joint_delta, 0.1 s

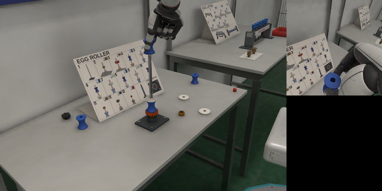R joints -32 8 91 -71 90 99, 639 168 349, 41 10 -91, 24 -97 0, 11, tips 22 43 176, 22 87 178, 9 64 89, -14 61 79, -31 59 73. Torso joints 405. Base. Camera 99 982 617, 52 -73 -44, -83 -56 -5

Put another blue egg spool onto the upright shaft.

R501503523505474529489t502519494i503482494m500500500r500500500l501500501 B500500500
